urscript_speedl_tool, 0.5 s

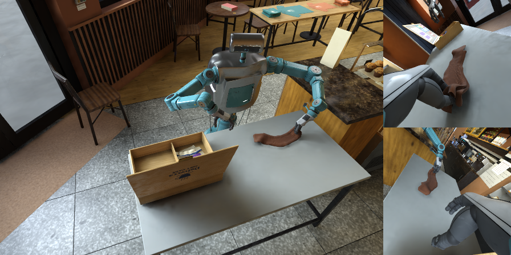R 171 955 970, 5 100 -1, 97 -5 -24, 72, tips 15 4 125, 21 90 125, 4 91 126. L 692 1120 1078, -13 99 -10, 80 16 58, 2, tips 12 -33 125, 17 -51 125, 5 -51 126. Base. Camera 1162, -1 70 71, 100 2 0

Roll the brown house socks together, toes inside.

speedl(in_tool([0.000, 0.000, 0.000, 0.00, 0.00, 0.00]), a=5) # right
rq_move(65) # right
set_thumb([0.000, 0.000, 0.000]) # right
set_index([0.000, 0.000, 0.000]) # right
set_middle([0.000, 0.000, 0.000]) # right
speedl(in_tool([0.036, -0.136, -0.123, 0.24, 0.02, 0.08]), a=5) # left
rq_move(255) # left
set_thumb([0.000, 0.000, 0.000]) # left
set_index([0.000, 0.000, 0.000]) # left
set_middle([0.000, 0.000, 0.000]) # left
set_base([0.000, 0.000, 0.000])
